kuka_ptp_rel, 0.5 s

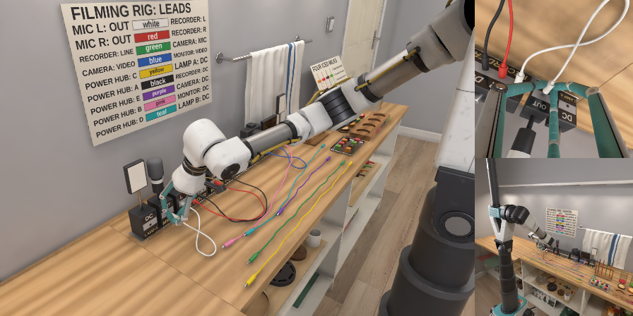R joints 47 10 -82 85 24 -77 -12, 607 87 45, 42 4 -91, 1 100 5, 6, tips 0 -20 198, 5 1 200, -3 1 200. Torso joints 465. Base. Camera 48 555 600, 52 -72 -46, -81 -59 0

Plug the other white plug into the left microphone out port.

PTP_REL {A1 -0.69, A2 0.22, A3 -0.79, A4 0.10, A5 -3.23, A6 0.99, A7 1.53}
GRIP(16.2)
